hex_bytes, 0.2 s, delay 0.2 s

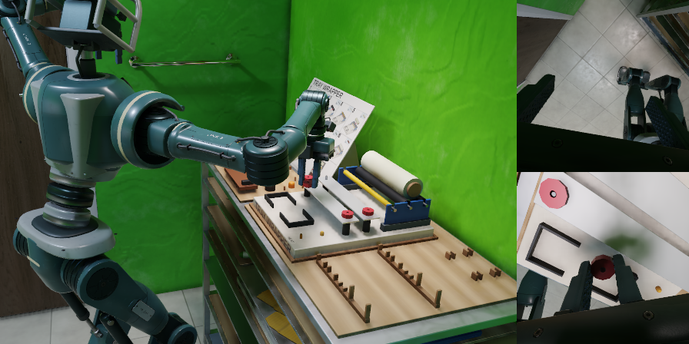R 144 520 1235, 0 100 -1, 90 0 -44, 26. L -507 313 1796, 0 100 0, 75 0 -66, 110. Base. Camera 640, 1 37 93, 100 -3 0

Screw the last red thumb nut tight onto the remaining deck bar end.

9B48587D4804811638DB2800800800800800800000800800800
